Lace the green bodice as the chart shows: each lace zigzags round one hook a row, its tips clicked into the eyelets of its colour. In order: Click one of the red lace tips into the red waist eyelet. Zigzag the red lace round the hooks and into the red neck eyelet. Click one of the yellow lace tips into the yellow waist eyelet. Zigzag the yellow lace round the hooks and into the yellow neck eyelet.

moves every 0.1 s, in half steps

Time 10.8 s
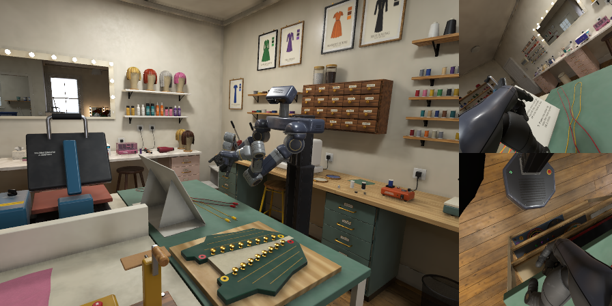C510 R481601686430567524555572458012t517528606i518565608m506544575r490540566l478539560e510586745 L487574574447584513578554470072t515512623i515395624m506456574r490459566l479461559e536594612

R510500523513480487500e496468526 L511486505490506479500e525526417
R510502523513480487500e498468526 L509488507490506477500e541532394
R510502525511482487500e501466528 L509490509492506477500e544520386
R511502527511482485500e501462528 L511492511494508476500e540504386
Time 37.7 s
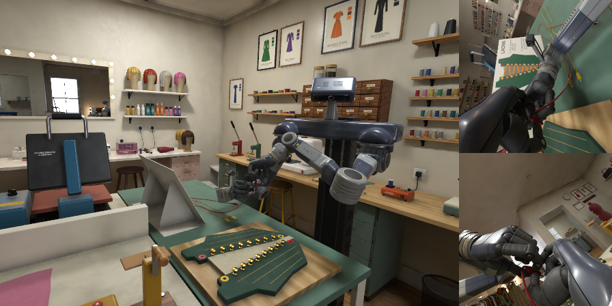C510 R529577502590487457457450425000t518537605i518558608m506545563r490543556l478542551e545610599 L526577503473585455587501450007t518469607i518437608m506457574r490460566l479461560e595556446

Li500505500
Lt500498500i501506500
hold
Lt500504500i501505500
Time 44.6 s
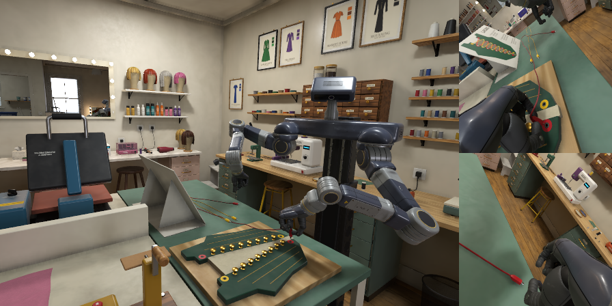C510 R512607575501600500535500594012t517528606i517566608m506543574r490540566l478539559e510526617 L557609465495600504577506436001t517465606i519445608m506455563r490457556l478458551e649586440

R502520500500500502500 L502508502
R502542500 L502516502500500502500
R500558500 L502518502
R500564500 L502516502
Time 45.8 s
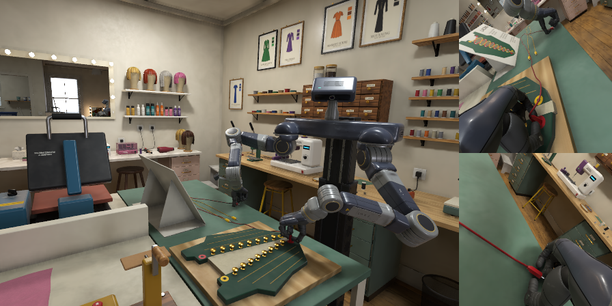C510 R512626575499600500536500593012t517528606i518565607m506543574r490540566l478539559e506538613 L557615465493600504577508437000t517465605i519443608m506455563r490457556l478458551e651590443

Rt500501501
Ri500500502
Rt500504500i500497501 Lt503484491i504518489
Rt500505500i500496501 L502514504500500498500t501494498i501507497
R500506500i500496501 L502506502500500500500t500501500i500499500
Ri500496501 L500502502t500503500i500498500
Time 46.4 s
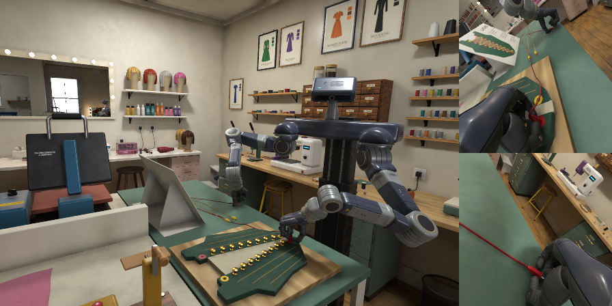C510 R512626575499600501536500593006t517532606i518563607m506543574r490540566l478539559e506539613 L557616465493600504577508437001t517465605i518443608m506455563r490457556l478458551e651590443

Ri500496501 L500498502t500504501i500497500
Rt500501501i500496501 Lt500505501i500496500
Rt500502501i500496501 Lt500505501i499493500m500501505r500502504l500502504
Rt500503500i500496501 Lt501502501i499495500m500502507r500501503l500501503
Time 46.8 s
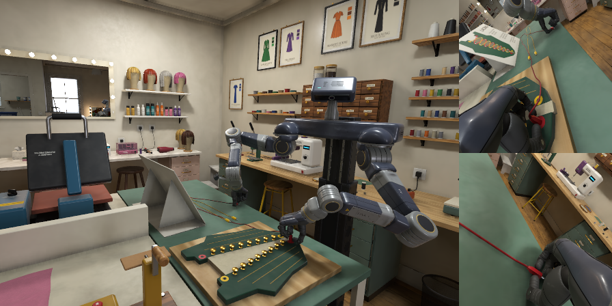C510 R511626575499600501536500593003t517534606i518560607m506543574r490540566l478539559e506538613 L557615465493600504577508437009t516470606i518438608m506455563r490457557l478459552e651590443

Ri500496501 Lm500501508r500502507l501502506
Rt501502499i501497499 Lm500500506r500501504
Rt502510494i502490494m500500498r500500498l501500498 Lm500500505r500500504l500500503
Rt503518489i504483489m500500497r500500497 Lr500500502l500500502
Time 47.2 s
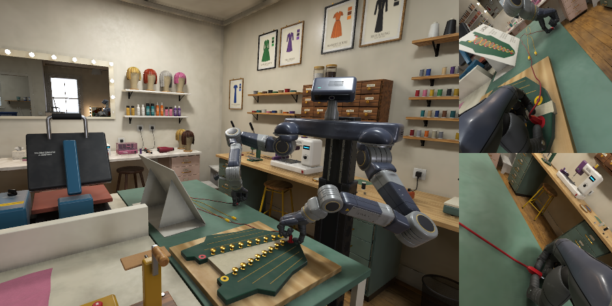C510 R511626575499600501536500593000t518535606i519558607m506543574r490540565l478539559e506538613 L557615465493600504577508437010t517471606i518435608m506457572r490459563l479461557e651590443

Rt503520487i504482488m500500497l501500497 Lr500500502l500500502
Rt502517490i503483491m500500497r500500497
Rm500500497r500500497l501500498 Lr500500502
Rt502516491m500500497l500500498 Lr500501501
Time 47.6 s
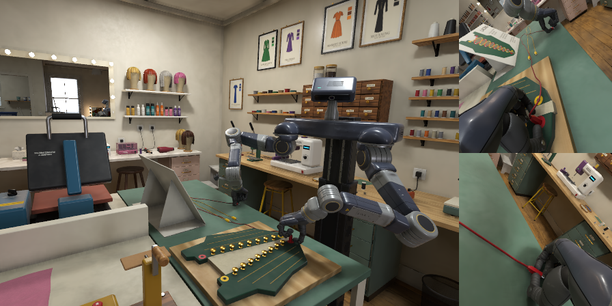C510 R511626575499600501536500593000t518537604i519558606m506543570r490540562l479540556e506539613 L557615465493600504577508437010t517471606i518435608m506457574r490459565l478461559e651590443

Rt502515492i503484491m500500497r500500497l500500498 Lr500501501
Rt502512494i502486493m500500497l500500498
Rt501509496i502489495r500501498l500501498
R502492500 L500486502
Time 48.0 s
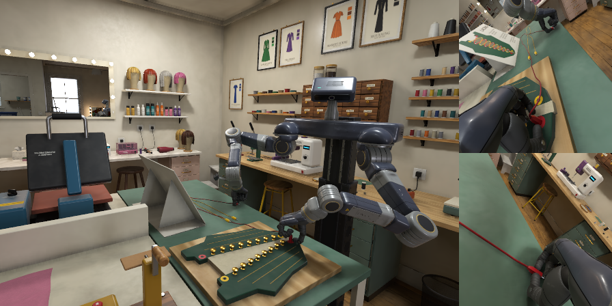C510 R511626575499600501536500593000t518537605i519558606m507544566r490540559l479540553e506538613 L557615465493600504577508437010t517471606i518435608m506457574r490460566l478461559e651590443

R502468500t501508496i501490495m500501500r500502500l500501500 L500464502
R505448493 L502444496
R510438481498506500500 L507432483
R514448479494516501500 L512440473506492499500
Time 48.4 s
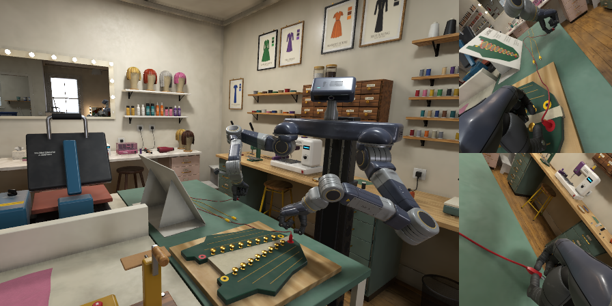C510 R512617573499600500537501593000t518536605i519557607m507544566r490542559l478541553e507533614 L557604464493600504577508437010t517471606i518435608m506457574r490460566l478461559e649585440

R513468485488526501500t502512494i503488493m500500501e514486519 L513460465512478497500e513484491
R509480487486532501500e518492526 L514472459516468495500e522490496
R511480483486534501500e518498524 L515470448518466496500e524492498
R512476479484536501500t502514493i503487492e518502524 L517468442518468496500
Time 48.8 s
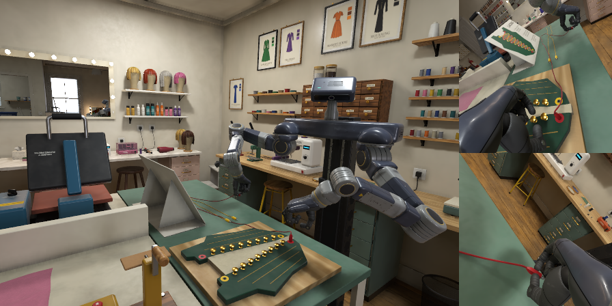C510 R514611569497600491557509581000t518536606i519557607m507544567r490542559l478541553e511531619 L560597455494599514589512455010t517471606i518435608m506457574r490460566l478461559e654583438

R514474475484536501500e518498522 L519468440516468495500
R516472474486534501500t502515492i503485491m500500499 L519468440516468495500
R516472474486534501500 L519466440516468497500
R516472474484534501500t502516491i503484490r500500499 L519466440516466495500
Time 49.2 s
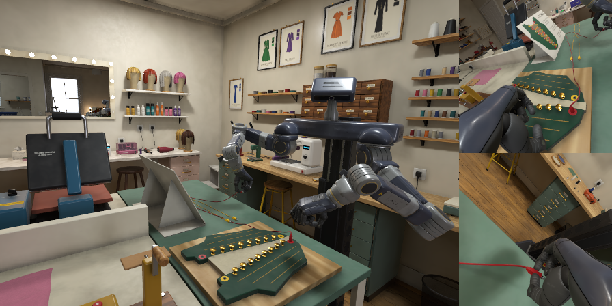C510 R517605563492598481577518562000t518537606i519556608m507544566r490542559l478541553e515531625 L563589441492597525597513480010t517471606i518435608m506457574r490460566l478461559e658580437

R516472472484534501500e518498518 L519466440516466495500
R516472472486534501500t502517489i503483488m500500499l500500499e518494520 L519468442516468497500
R518472472486534501500e518500518 L519468442516468497500
R517472470484534499500t502518489i503482487r500501499e520500520 L521468442518468494500
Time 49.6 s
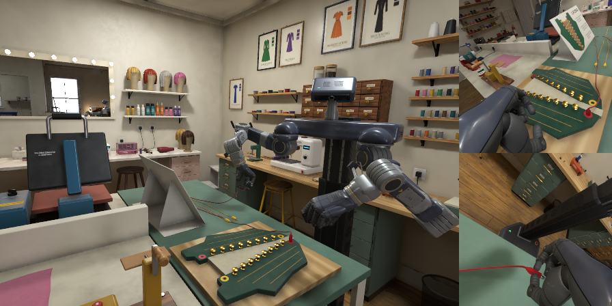C510 R520598556485595474590525537000t518537606i519556608m507544565r490542558l478541553e519530629 L567582428488593534599510507010t517471606i518435608m506457574r490460566l478461559e661576436

R515474468484534501500 L521466442516468495500
R515476468486536501500t503519488i504481486m500500499 L519468442516468495500
R513478469484536501500 L519468444516468497500e509470489
R513482467484534501500t503520487i504481485m500501499r499500499l500501499 L516472450514472497500
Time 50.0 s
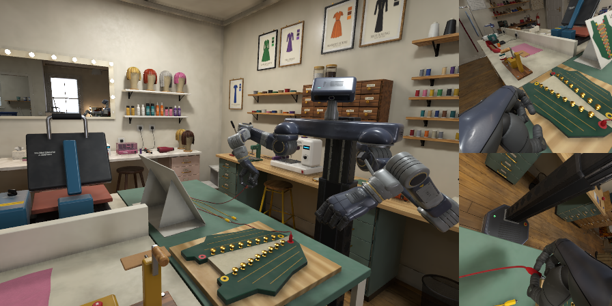C510 R522593548476592468596528508000t518537606i519556608m507544564r490543557l478541552e523530633 L571575416482589543595504532010t517471606i518435608m506457574r490460566l478461559e663570434

R513484467484534501500e513496507 L514476461510478497500
R511486465484534501500t503521486i505480484m500501499e511494505 L510484475506486497500
R511488465484534501500e508498503
R511490463484534501500e504498500 L500498500500498500500
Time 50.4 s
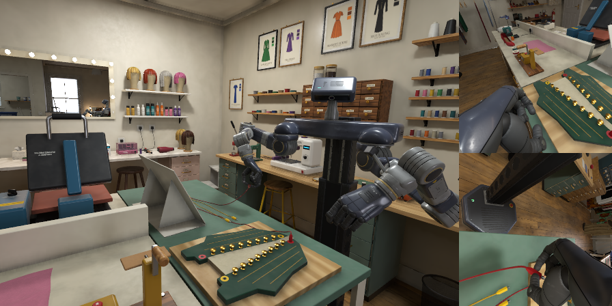C510 R525590540466588466594529480000t518537606i519556608m507545563r489543557l478542551e526530635 L573571409479587545590500543010t517471606i518435608m506457574r490460566l478461559e664567433

R510492459484534501500e497490494
R508498451484534501500
R507502445486534501500e469494473
R507508441486534501500e460494461 L502500502
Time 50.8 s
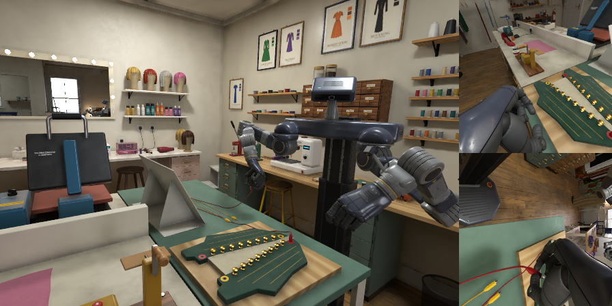C510 R526589529456584467584526453000t518537606i519556608m507545563r489543557l478542551e522527631 L573571410478587545590500543010t517471606i518435608m506457574r490460566l478461559e663567433

R504512437484534503500e451500450
R502518436484534503500e444504435
R502522432484534501500e436512419
R501526428484534501500e432542410
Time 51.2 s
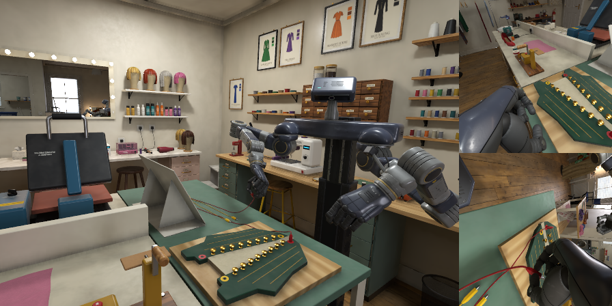C510 R526593515447580471568520430000t518537606i519556608m507545563r489543557l478542551e510527617 L573571410478587545590500543010t517471606i518435608m506457574r490460566l478461559e664567433

R499528424484534503500
R497530424484536503500
R497530424484536503500
R497530422484536503500
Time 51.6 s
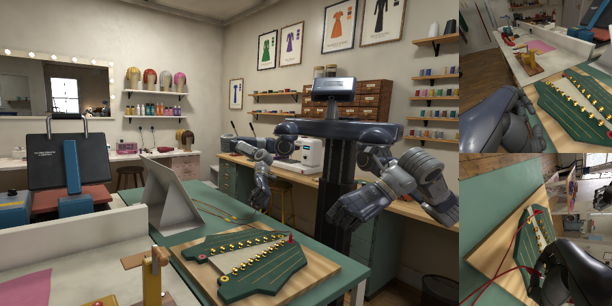C510 R525599498439576477547512413000t518537606i519556608m507545563r489543557l478542551e499547595 L572571409479587545590500543010t517471606i518435608m506457574r490460566l478461559e664567433

R497530422484536503500
R498528434486534503500e507572399
R499522450488534503500e512554413
R509518449490526503500e515542418
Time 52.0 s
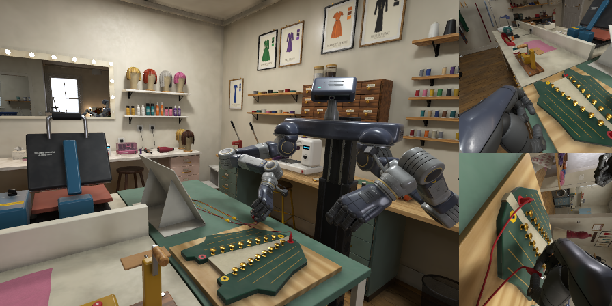C510 R524605483434574486523503403000t517537606i519556608m507545563r489543557l478542551e499563573 L573571409478587545590500543010t517471606i518435608m506457574r490460566l478461559e664567433

R524520436e520530412
R535518426e526520407
R545512426e530512409
R552506429e534506413
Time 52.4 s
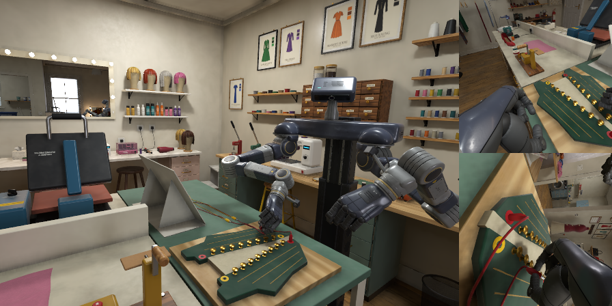C510 R532609467433573489518501402000t517537606i519556608m507545563r489543557l478542551e505568553 L573571409478587545590500543010t517471606i518435608m506457574r490460566l478461559e664567433

R552500431e539504416
R550502435e541502424
R545506440e542502434
R539510448e539502446
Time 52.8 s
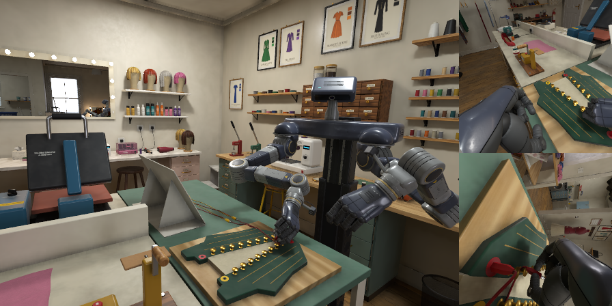C510 R542609454432573489518501402000t517537606i519556608m507545563r489543557l478542551e514568536 L573571409478587545590500543010t517471606i518435608m506457574r490460566l478461559e664567433

R534512457e534502457
R524508472
R509504489
hold
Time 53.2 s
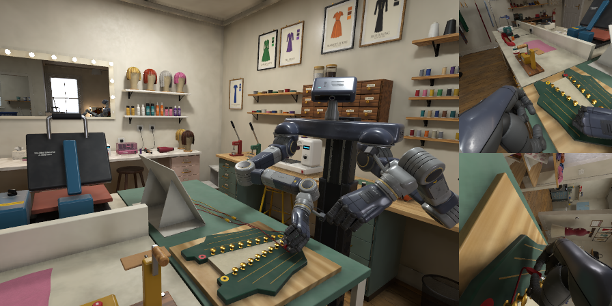C510 R548612445432573489518501402000t517537606i519556608m507545563r489543557l478542551e519569529 L573571409478587545590500543010t517471606i518435608m506457574r490460566l478461559e664567433

hold
R500498504
hold
hold
L500498504
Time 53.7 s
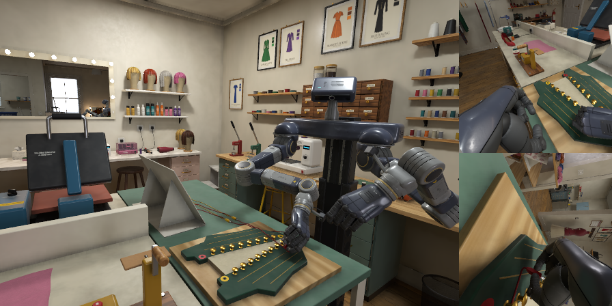C510 R548612445433573488518501402000t517537606i519556608m507545563r489543557l478542551e519569529 L573571409478587545590500543010t517471606i518435608m506457574r490460566l478461559e664567433

R498498504
hold
hold
L500498504
R498498502
